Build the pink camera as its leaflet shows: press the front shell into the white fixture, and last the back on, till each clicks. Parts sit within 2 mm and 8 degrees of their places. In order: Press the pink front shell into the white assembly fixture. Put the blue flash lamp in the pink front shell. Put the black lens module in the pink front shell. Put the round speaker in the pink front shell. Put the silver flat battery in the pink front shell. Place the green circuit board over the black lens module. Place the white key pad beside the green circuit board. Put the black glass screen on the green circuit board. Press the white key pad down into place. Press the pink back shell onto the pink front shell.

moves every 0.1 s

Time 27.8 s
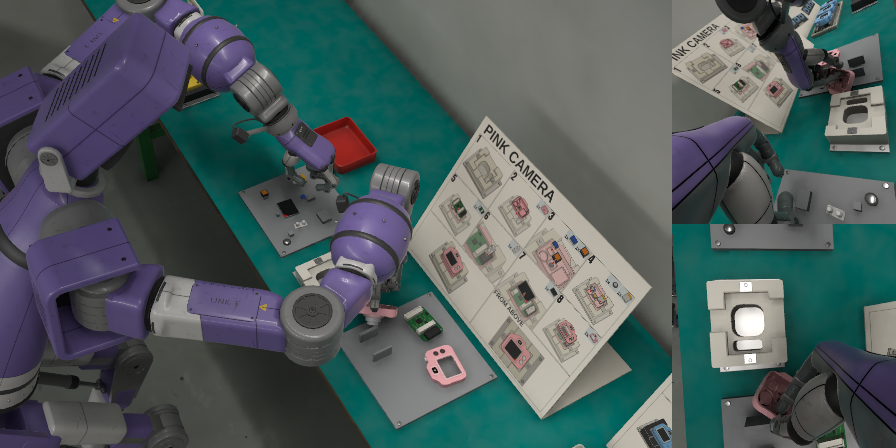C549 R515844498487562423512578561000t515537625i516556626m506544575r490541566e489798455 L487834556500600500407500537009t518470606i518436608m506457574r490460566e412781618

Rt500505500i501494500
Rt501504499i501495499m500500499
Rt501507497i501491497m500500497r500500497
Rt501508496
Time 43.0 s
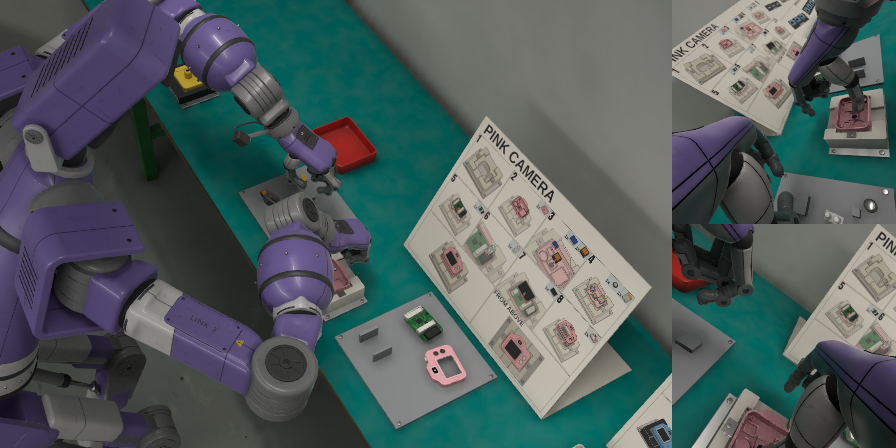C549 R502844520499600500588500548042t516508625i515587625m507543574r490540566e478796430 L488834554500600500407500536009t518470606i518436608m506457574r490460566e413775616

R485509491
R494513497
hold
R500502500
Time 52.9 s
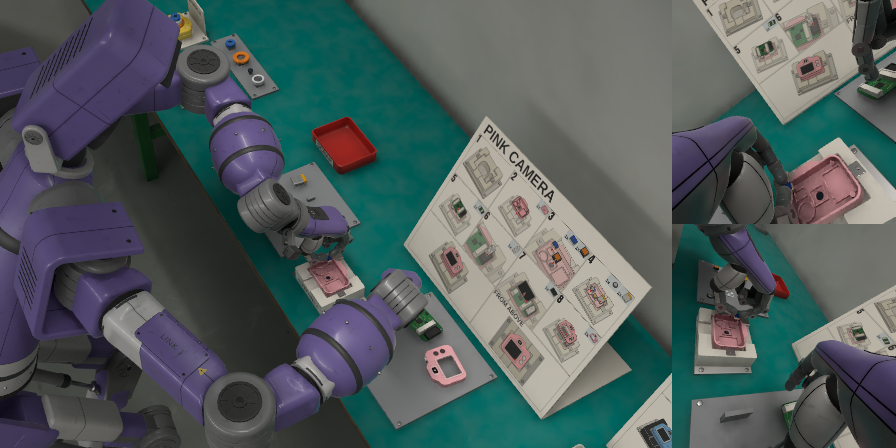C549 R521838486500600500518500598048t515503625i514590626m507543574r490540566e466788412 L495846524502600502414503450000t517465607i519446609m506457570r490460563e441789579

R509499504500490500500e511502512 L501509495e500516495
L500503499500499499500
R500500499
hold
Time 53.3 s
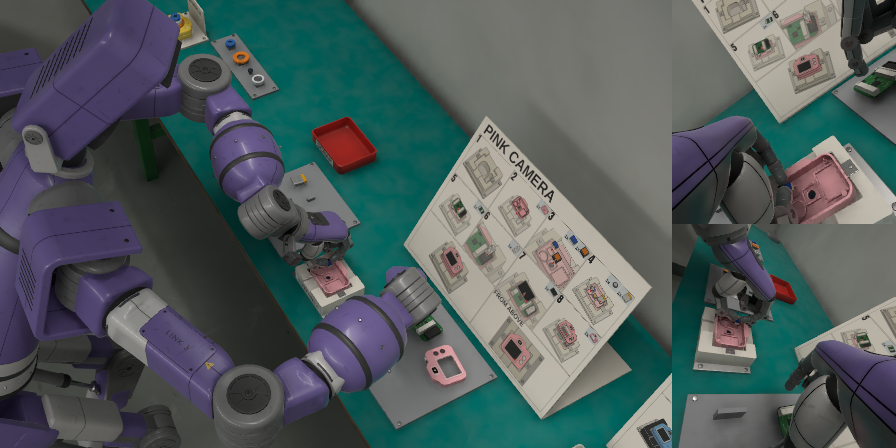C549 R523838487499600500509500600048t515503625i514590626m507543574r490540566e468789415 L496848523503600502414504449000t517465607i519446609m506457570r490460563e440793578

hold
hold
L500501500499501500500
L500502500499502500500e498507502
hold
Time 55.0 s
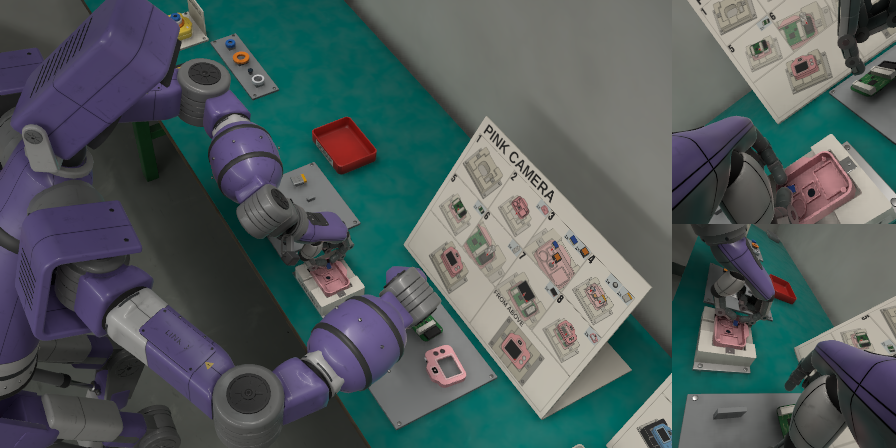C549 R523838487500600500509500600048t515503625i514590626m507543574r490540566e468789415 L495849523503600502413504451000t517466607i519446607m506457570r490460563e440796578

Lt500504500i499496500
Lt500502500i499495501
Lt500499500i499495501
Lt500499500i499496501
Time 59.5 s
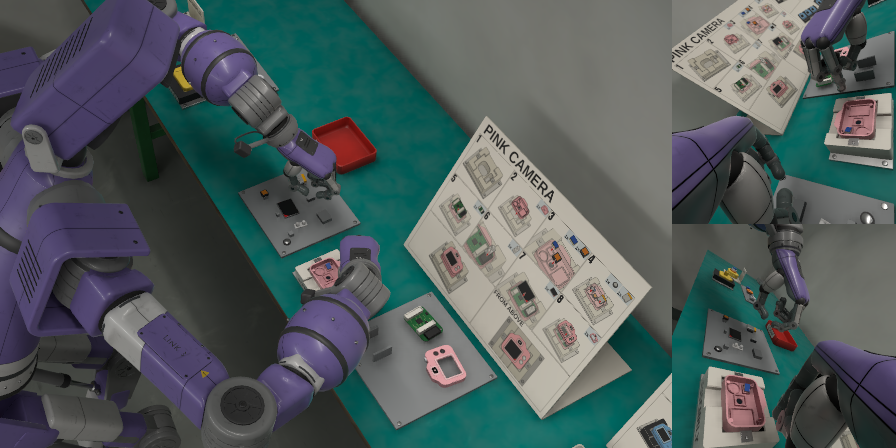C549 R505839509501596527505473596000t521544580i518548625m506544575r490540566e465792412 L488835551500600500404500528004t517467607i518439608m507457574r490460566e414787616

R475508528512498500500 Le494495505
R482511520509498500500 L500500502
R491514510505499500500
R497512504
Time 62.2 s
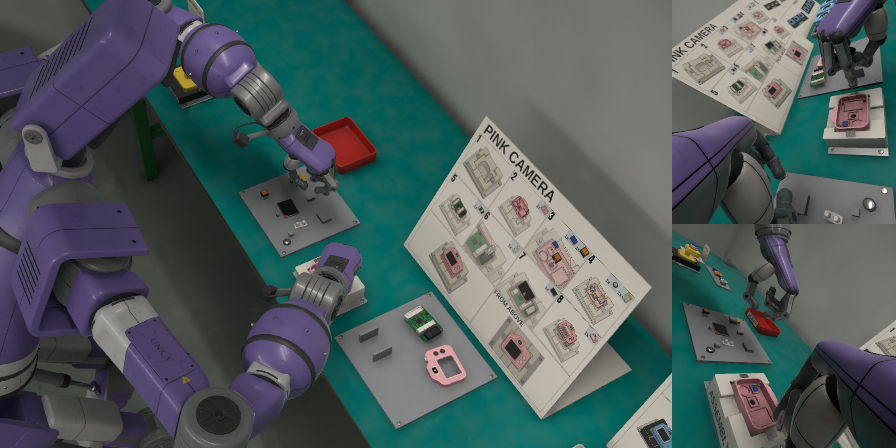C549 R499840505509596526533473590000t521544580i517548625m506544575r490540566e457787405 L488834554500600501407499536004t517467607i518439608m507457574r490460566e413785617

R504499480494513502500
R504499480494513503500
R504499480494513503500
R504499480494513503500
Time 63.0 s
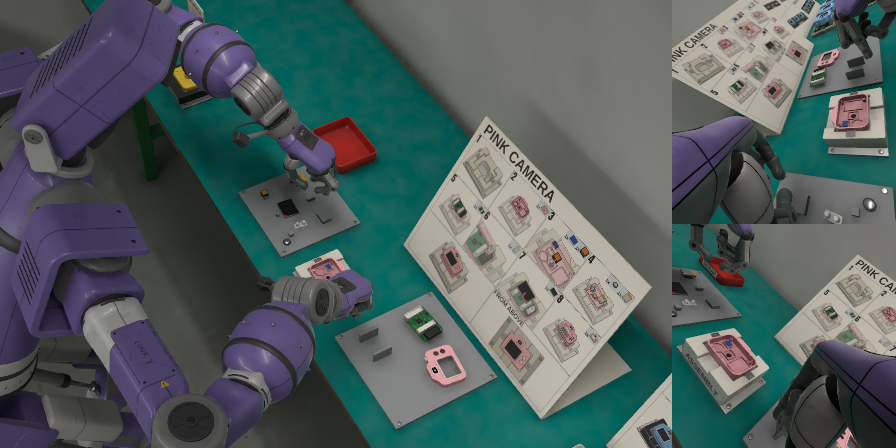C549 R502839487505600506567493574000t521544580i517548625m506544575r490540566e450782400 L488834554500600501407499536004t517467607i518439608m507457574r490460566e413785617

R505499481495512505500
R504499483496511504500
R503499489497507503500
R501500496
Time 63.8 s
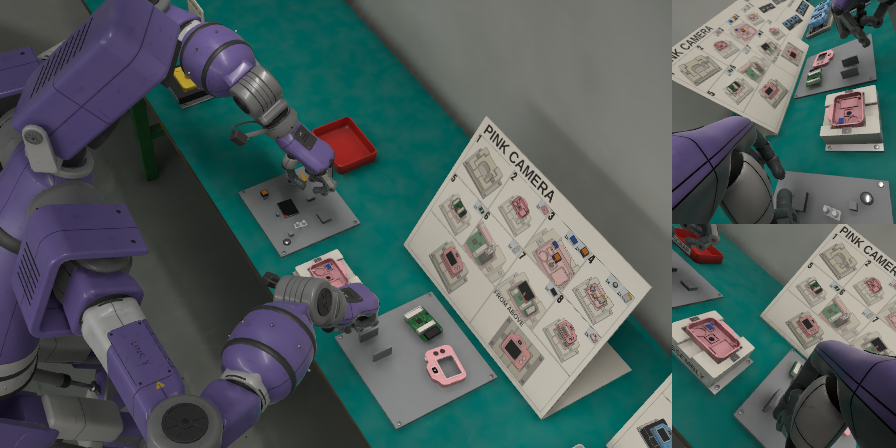C549 R503839481500600500576500565000t521544580i517548625m506544575r490540566e449781399 L486835555500600501409499541006t517468607i518438608m507457574r490460566e412786617

L485512515499516499500
L484512515500517499500
L484512514500517500500
L484512514500516501500
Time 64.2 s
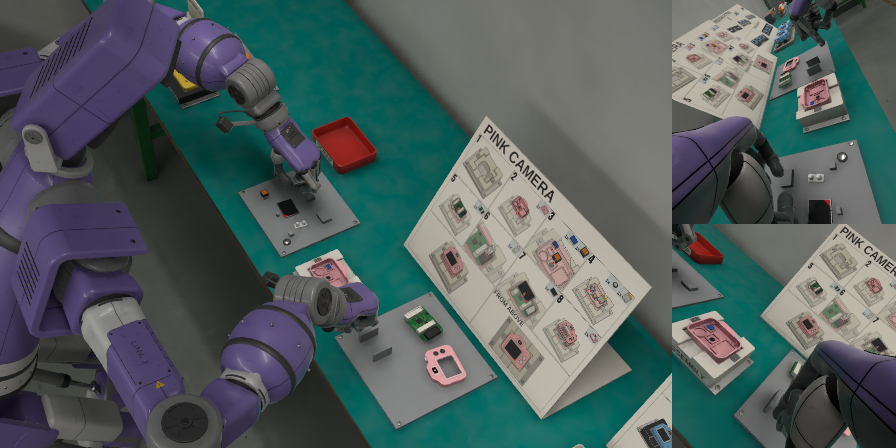C549 R503839481500600500576500565000t521544580i517548625m506544575r490540566e449781399 L480840561501600500420500560010t517471607i517435608m507457574r490460566e403789622

L484512515500516501500
L484512515500516500500
L484512515500517500500
L485512514500516500500e489504504
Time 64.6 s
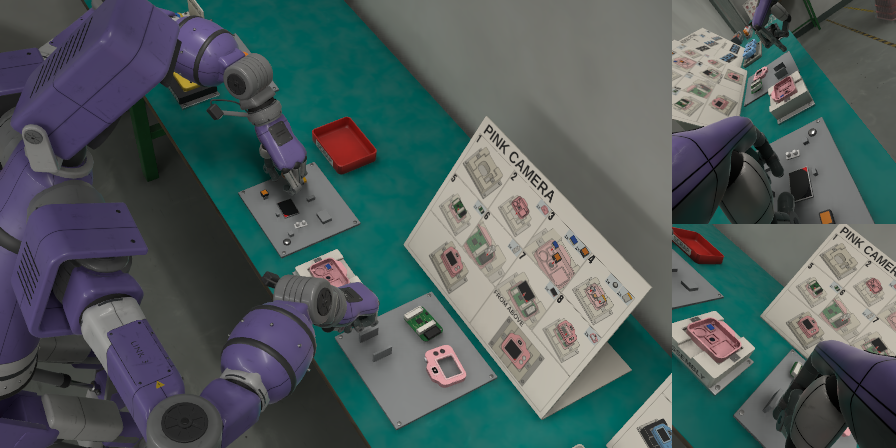C549 R503839481500600500576500565000t521544580i517548625m506544575r490540566e449781399 L472846568500600500439500579010t517471607i517435608m507457574r490460566e397792625

L486511513500515500500
L488510511500513500500
L492506506500508501500
hold
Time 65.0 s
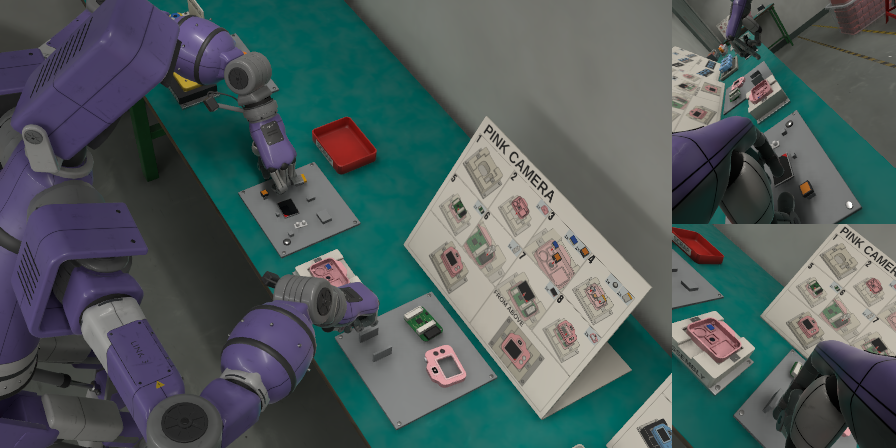C549 R503839481500600500576500565000t521544580i517548625m506544575r490540566e449781399 L468849571500600500451500587010t517471607i517435608m507457574r490460566e393793626

L500500500
L501500500500500500500
hold
L500500500
L499501500
L494505497
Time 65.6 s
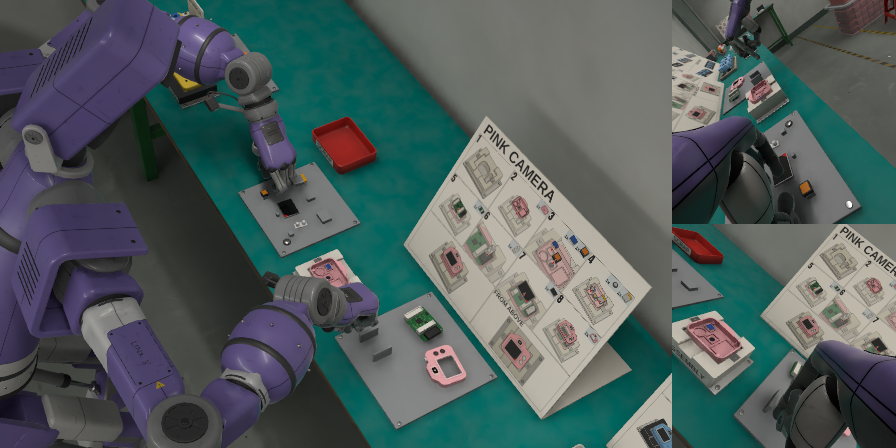C549 R503839481500600500576500565000t521544580i517548625m506544575r490540566e449781399 L468849571500600500451500587010t517471607i517435608m507457574r490460566e393794626

L490510495
L492513496
L496513498
L499509499
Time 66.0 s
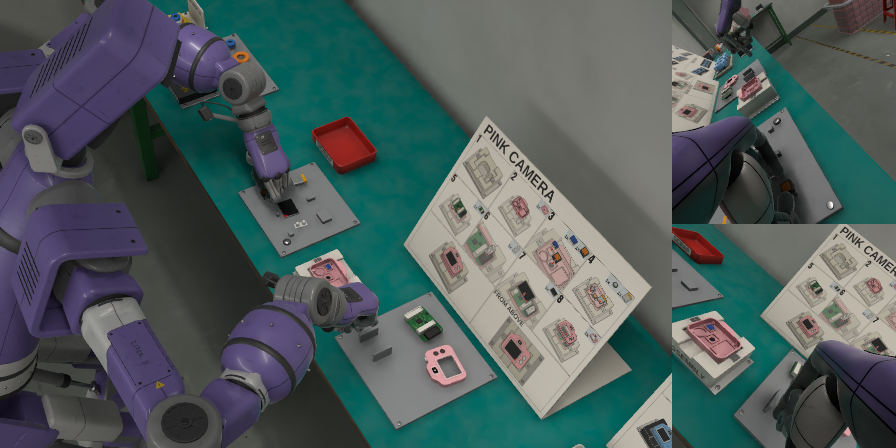C549 R503839481500600500576500565000t521544580i517548625m506544575r490540566e449781399 L465854570500600500451500587010t517471607i517435608m507457574r490460566e392796626

hold
hold
Lt500497500i500504500
Lt500495500i501506500
hold
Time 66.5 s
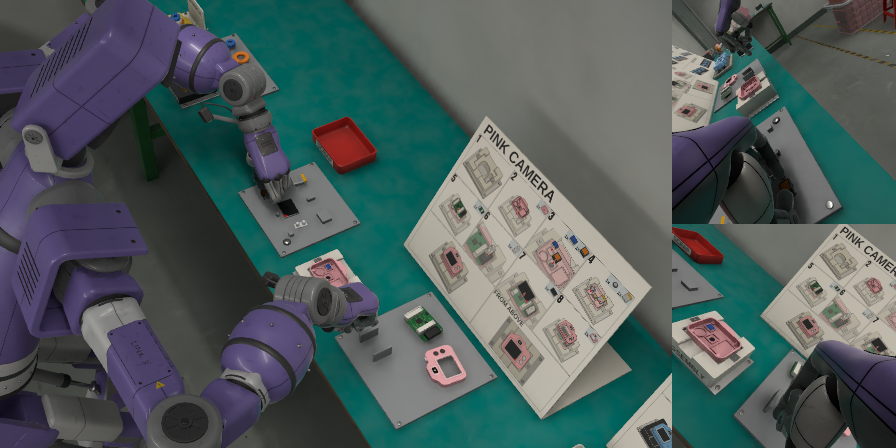C549 R503839481500600500576500565000t521544580i517548625m506544575r490540566e449781399 L465855570500600500451500587004t517467607i518439608m507457574r490460566e392796626

Li501506500
Li500506500
Lt500499500i500506500
Lt500501499i500502498
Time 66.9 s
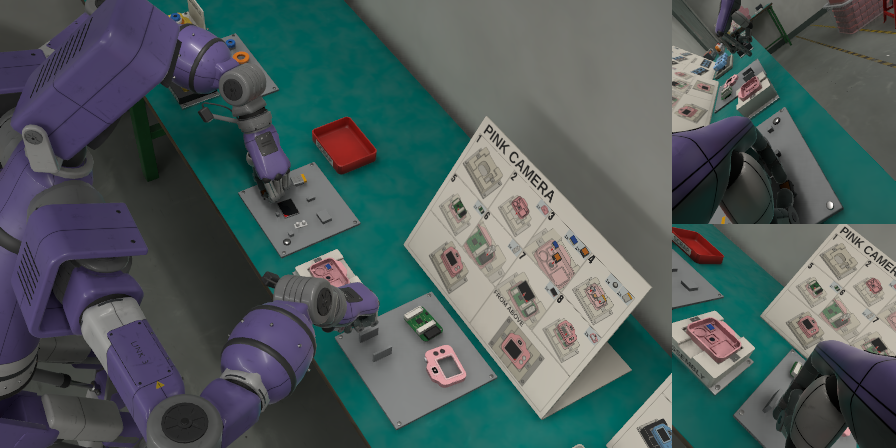C549 R503839481500600500576500565000t521544580i517548625m506544575r490540566e449781399 L465854570500600500451500587002t517467607i518443610m507457574r490460566e392796626

Lm500500498r500500498
hold
Lm500500497r500500498
L500499500r500500498
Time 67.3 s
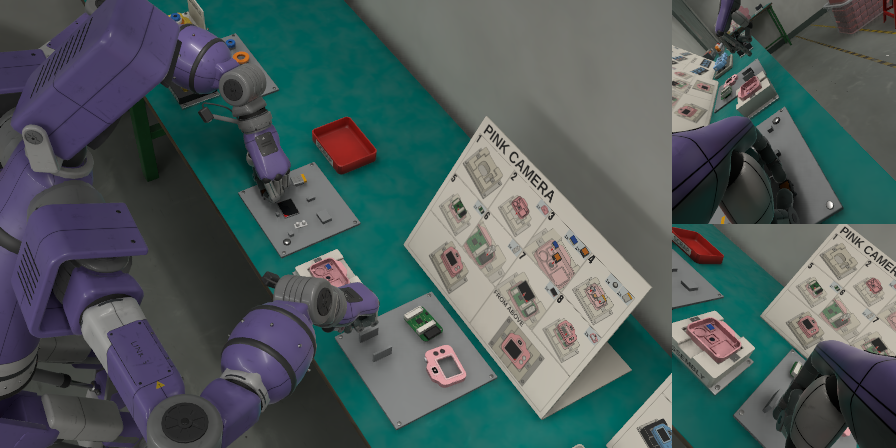C549 R503839481500600500576500565000t521544580i517548625m506544575r490540566e449781399 L465854570500600500451500587003t517468606i518443608m507457571r490460564e392796626

L500492500
L500486500t500499500
L500489501
hold
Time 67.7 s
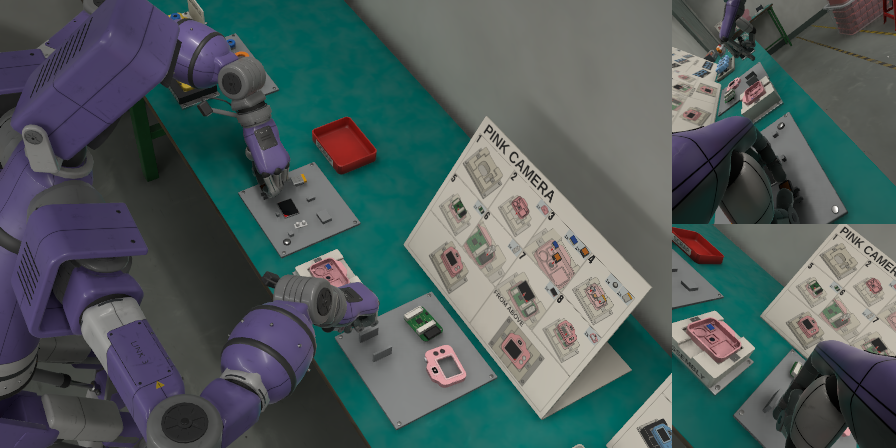C549 R503839481500600500576500565000t521544580i517548625m506544575r490540566e449781399 L465851570500600500451500587002t517467607i519443608m507457571r490460562e391794627

Lt500498499i500502500
L500500500
L501498498
L504487492
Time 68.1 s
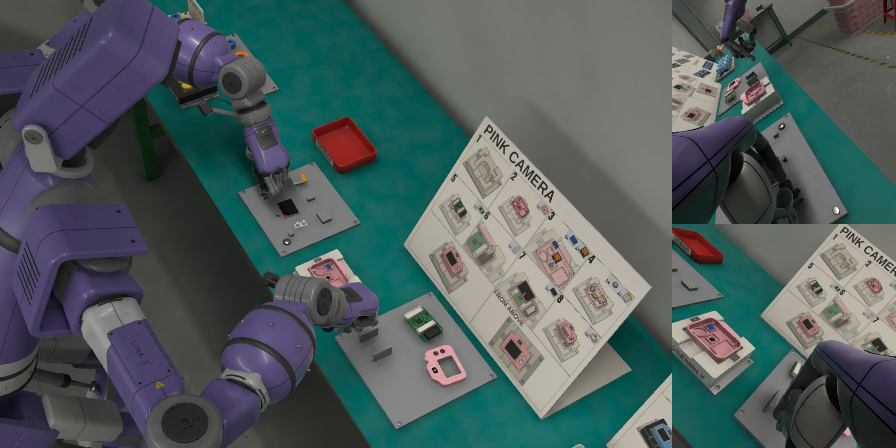C549 R503839481500600500576500565000t521544580i517548625m506544575r490540566e449781399 L466850569500600500451500587002t517467607i518443609m507457571r490460562e392794627

L510477484501499500500e516487496
L518480470e529488490
L524488458e539493483
L527496453e544498477
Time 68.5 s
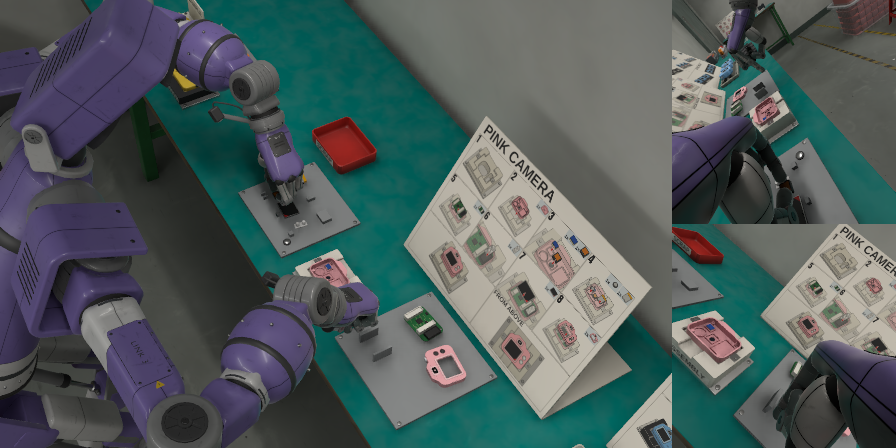C549 R503839481500600500576500565000t521544580i517548625m506544575r490540566e449781399 L474843556500600501450499587002t517467607i518443609m507457571r490460562e402791622

L528500452501499500500e544499473
L528502452e542500470
L528501452500499500500e540499467
L528502452500499500500
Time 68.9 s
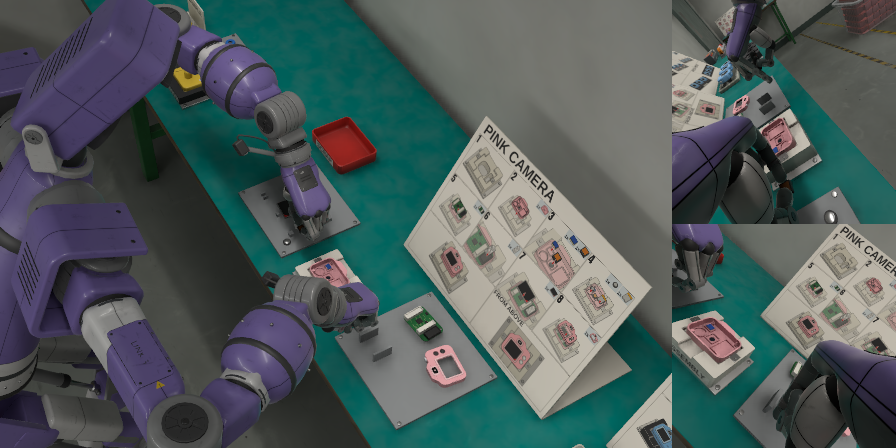C549 R503839481500600500576500565000t521544580i517548625m506544575r490540566e449781399 L484843538499600502450498586002t517467607i518443609m507457571r490460562e421790610

L527503453
L525505457501499499500
L522508462
L514512475500499500500
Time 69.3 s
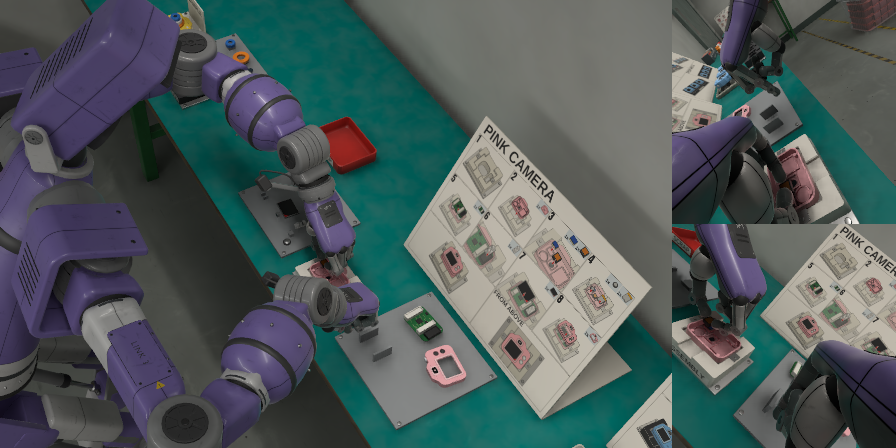C549 R503839481500600500576500565000t521544580i517548625m506544575r490540566e449781399 L495846518498600503449497586002t517467607i518443609m507457571r490460562e433792593

L507514487
L503510496
Le500500499
L500500501500500499500
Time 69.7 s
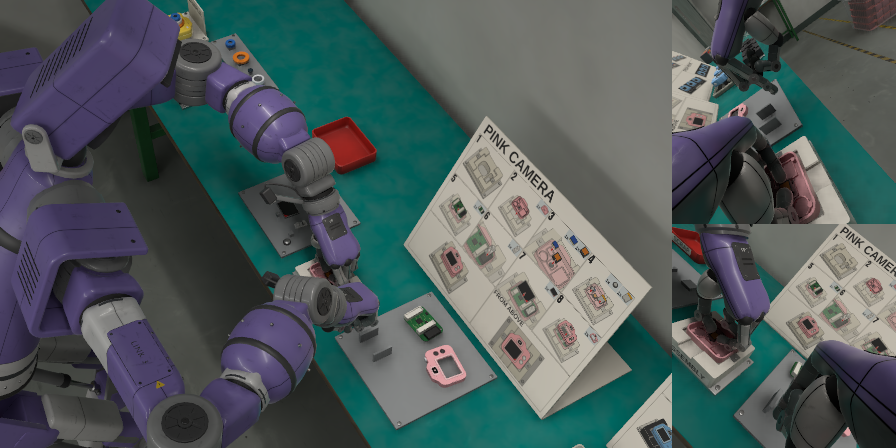C549 R503839481500600500576500565000t521544580i517548625m506544575r490540566e449781399 L496849516498600503448497585002t517467607i518443609m507457571r490460562e435794589

hold
hold
L500501500499500501500
L499502500498501502500
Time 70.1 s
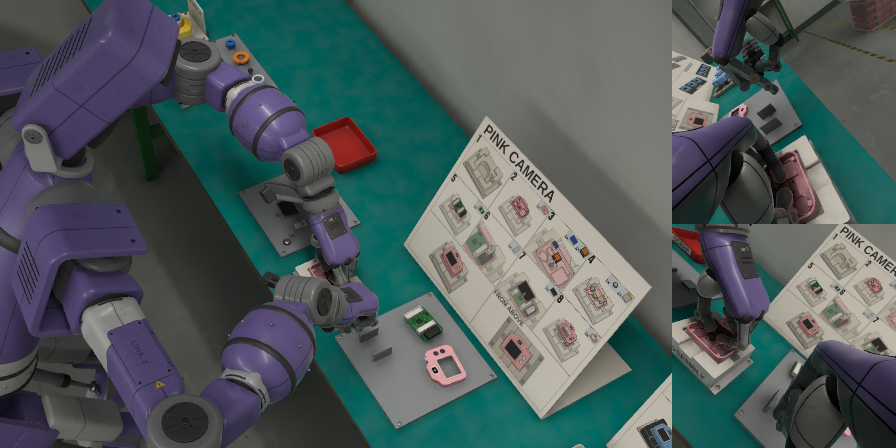C549 R503839481500600500576500565000t521544580i517548625m506544575r490540566e449781399 L496849516498600502448498586002t517467607i518443609m507457571r490460562e435794590

L499501500499501502500
hold
hold
hold
Lt500500499i500501499
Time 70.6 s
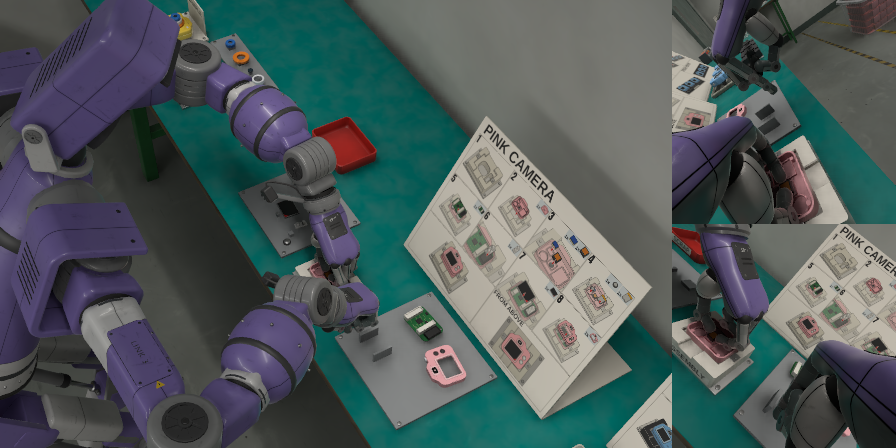C549 R503839481500600500576500565000t521544580i517548625m506544575r490540566e449781399 L496849516497600501449497586002t517467607i518443609m507457571r490460562e435794589

Lt500499500i500501500
Lt500501500i500499500
Lt500502500i500498500
Lt500503500i500497500
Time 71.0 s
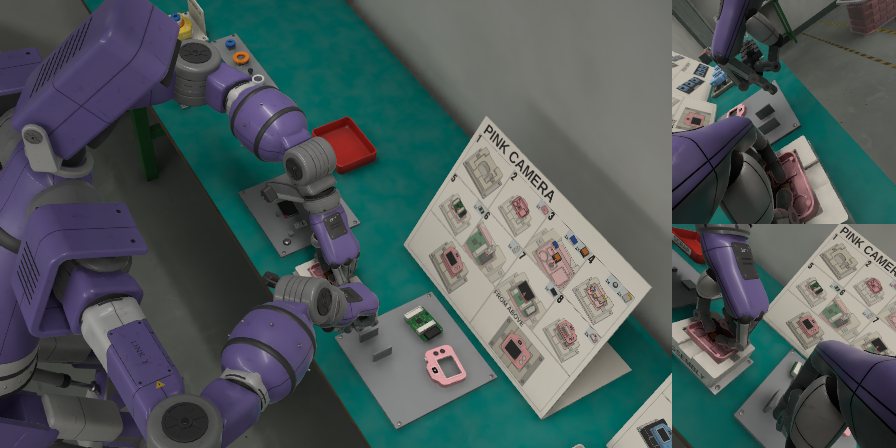C549 R503839481500600500576500565000t521544580i517548625m506544575r490540566e449781399 L496849516497600501449497586003t517467606i518442609m507457571r490460562e435794589

Lt500501500i499496499m500500502r500500502
Lt500499500r500500503
Lm500500502
Lm500500502r500500502
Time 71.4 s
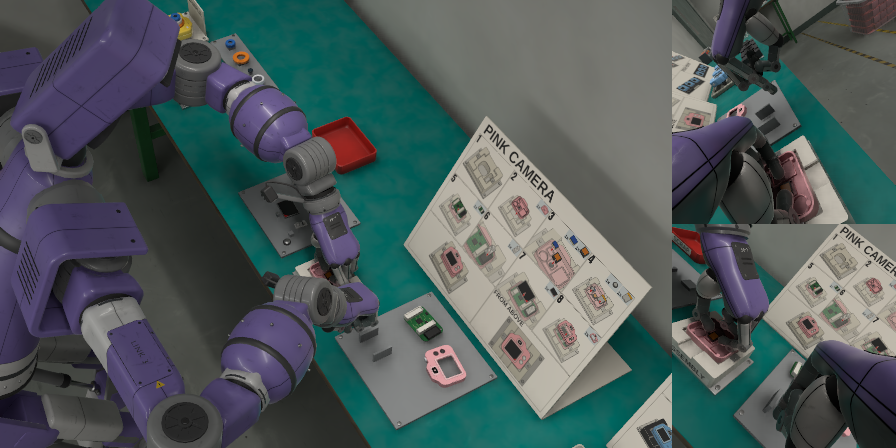C549 R503839481500600500576500565000t521544580i517548625m506544575r490540566e449781399 L496849516497600501449497586005t517468606i518438608m507457573r490460565e435794589

hold
L500497500
L501491500
L504487502
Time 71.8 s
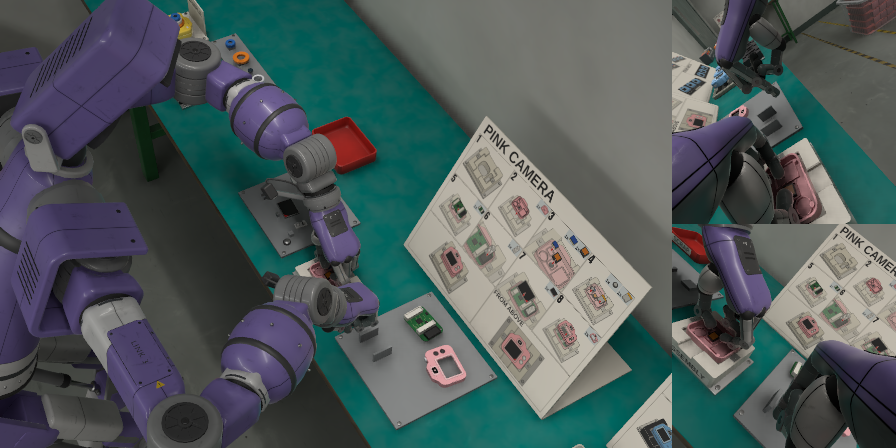C549 R503839481500600500576500565000t521544580i517548625m506544575r490540566e449781399 L496847516497600501449497586005t517468606i518438608m507457574r490460566e435793590

L508488505
L508492505
L504497503
hold
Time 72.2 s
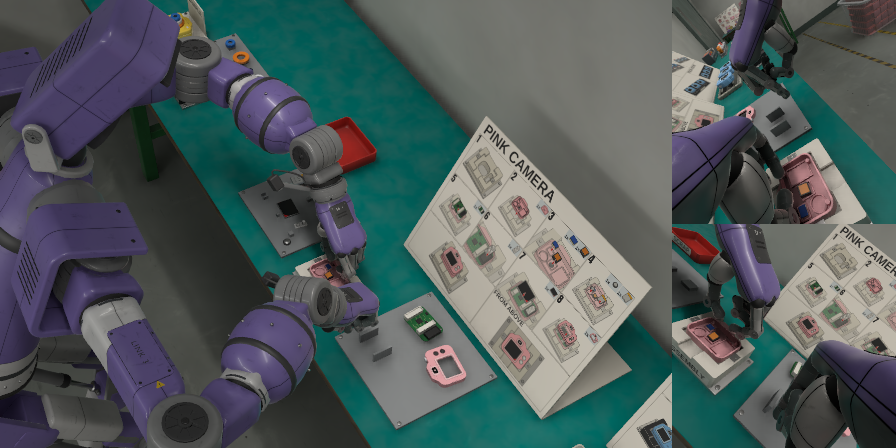C549 R503839481500600500576500565000t521544580i517548625m506544575r490540566e449781399 L499844518497600501449497586005t517468606i518438608m507457574r490460566e436792589

hold
L498493507500495500500
L495486515500490500500
L493485525500486499500e486484526
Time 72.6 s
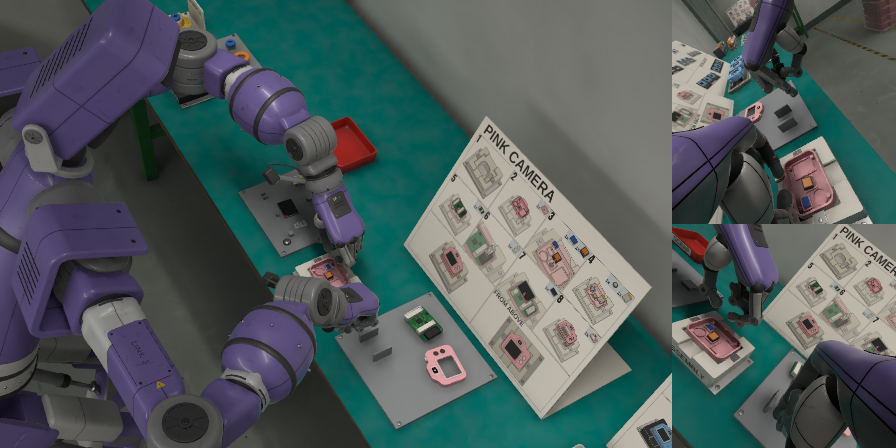C549 R503839481500600500576500565000t521544580i517548625m506544575r490540566e449781399 L497840522497600501441497581005t517468606i518438608m507457574r490460566e434790593

R499499501 L491490530499484499500e482487529
R498500507502495498500 L490493532500483499500e480488529
R498500514504490496500 L489493533500483499500
R497500518505488496500 L489494533500483500500
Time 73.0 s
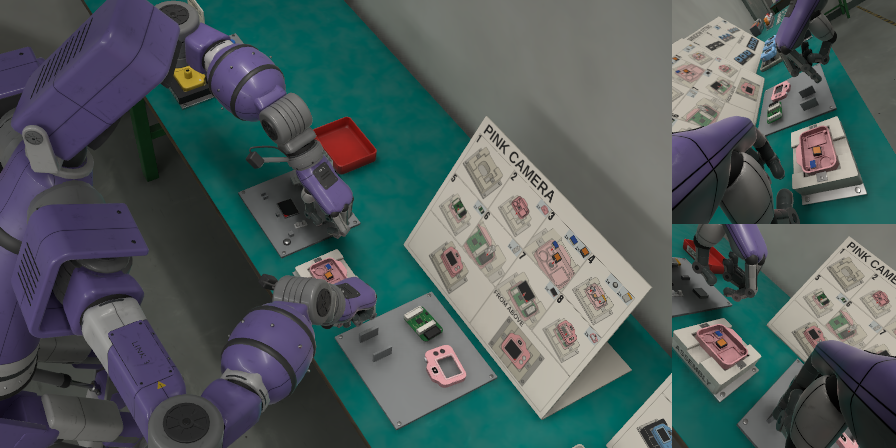C549 R503839485503600504569495572000t521544580i517548625m506544575r490540566e450782400 L493837536499600500423499564005t517468606i518438608m507457574r490460566e426785605

R497499519505488496500 L490494534500483500500
R497500518505488496500 L490495533500483500500
R497500517505488496500 L490495532501484499500
R497500517505488496500 L491495527501486499500
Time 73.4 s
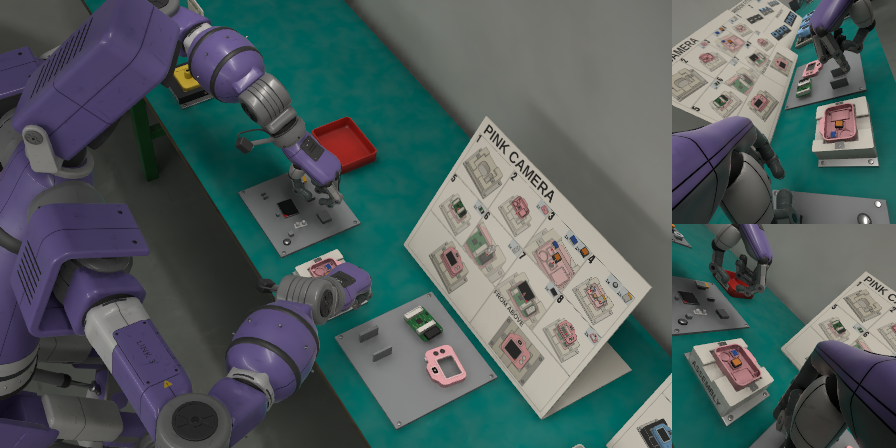C549 R502839493508599512555486582000t521544580i517548625m506544575r490540566e452783401 L489835550500600500410500543005t517468606i518438608m507457574r490460566e417783614

R497500518506488496500 L493496522500489500500e485494511
R498500518506488497500 L496498512500494500500
R498500517506488497500 L499500504
R498501517506488498500
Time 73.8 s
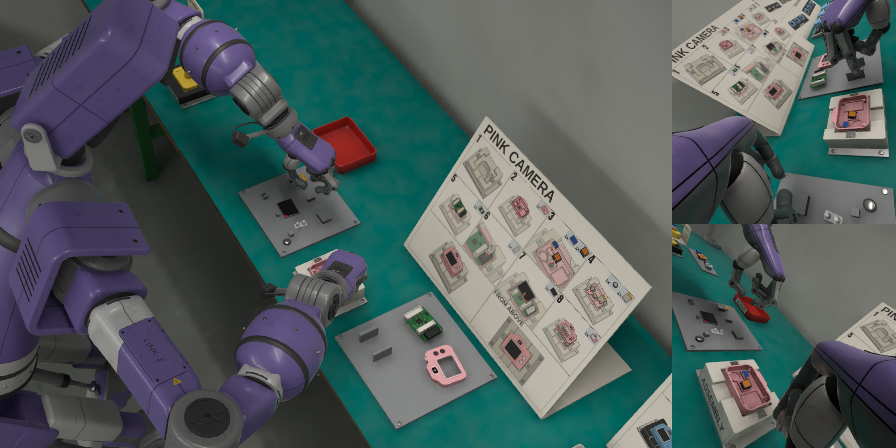C549 R501838501509597522539476589000t521544580i517548625m506544575r490540566e455784403 L488834554500600500407500536005t517468606i518438608m507457574r490460566e412781617

R498501517506488498500
R498501518506488498500
R498501518506488498500
R498502518506488498500
